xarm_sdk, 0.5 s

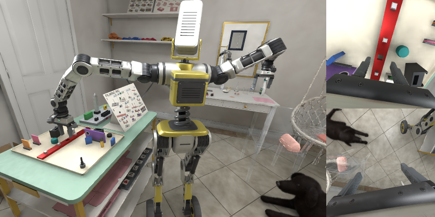R 192 -650 338, 0 0 -100, 0 100 0, 110. L 52 695 57, 0 0 -100, 41 91 0, 56. Base. Camera -782 228 560, 92 -13 -37, -13 -99 4
right.set_servo_cartesian([192.4, -649.6, 338.4, 180.0, 0.0, 180.0])
right.set_gripper_position(850)
left.set_servo_cartesian([52.5, 694.9, 57.2, -179.9, -0.2, 155.9])
left.set_gripper_position(432)
base.move(0.0, 0.0, 0.0)

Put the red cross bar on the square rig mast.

left.set_servo_cartesian([51.8, 693.6, 25.0, -179.9, -0.2, 155.9])
